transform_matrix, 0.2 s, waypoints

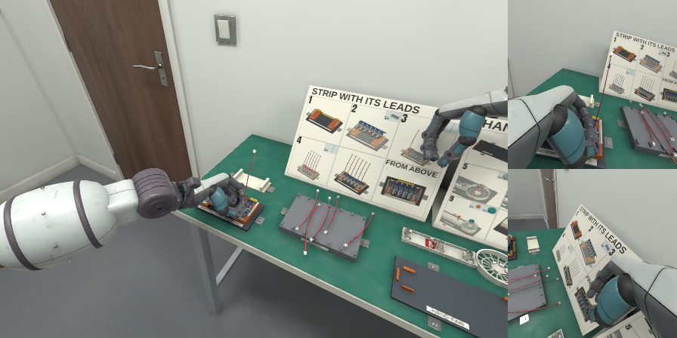R 762 -380 198, -23 19 -95, 94 31 -17, 14, tips 21 40 153, 30 75 154, 6 75 154. L 706 80 28, -4 -71 -70, -100 7 -1, 0, tips 26 -48 131, 29 -65 134, 9 -54 84. Base. Camera 239 9 531, 79 8 -61, 10 -100 0
right matrix: -0.263 0.936 -0.234 0.762 0.931 0.310 0.195 -0.380 0.255 -0.166 -0.953 0.198; gripper: 0.014; thumb: 0.021 0.040 0.153; index: 0.030 0.075 0.154; middle: 0.006 0.075 0.154
left matrix: -0.056 -0.998 -0.041 0.706 -0.702 0.068 -0.709 0.080 0.710 -0.011 -0.704 0.028; gripper: 0.000; thumb: 0.026 -0.048 0.131; index: 0.029 -0.065 0.134; middle: 0.009 -0.054 0.084
base: 0.000 0.000 0.000

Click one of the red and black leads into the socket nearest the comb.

right matrix: -0.262 0.936 -0.236 0.764 0.931 0.310 0.195 -0.380 0.256 -0.168 -0.952 0.197; thumb: 0.022 0.040 0.153; index: 0.030 0.076 0.155; middle: 0.006 0.075 0.155
left matrix: -0.049 -0.998 -0.048 0.707 -0.705 0.068 -0.706 0.078 0.707 -0.001 -0.707 0.023; thumb: 0.025 -0.052 0.131; index: 0.029 -0.062 0.133; middle: 0.009 -0.053 0.081
